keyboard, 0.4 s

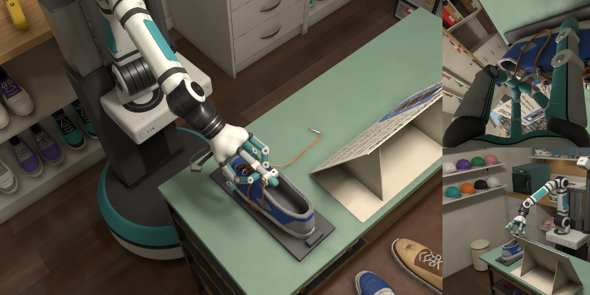R 10 965 600, 63 65 -44, 59 -3 80, 3, tips 0 -8 133, 100 -32 140, 7 9 134, -6 7 133, -94 -31 143. Base. Camera 1114, -7 81 58, 100 8 0

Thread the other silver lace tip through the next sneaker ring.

> d5 f8 w3 x3
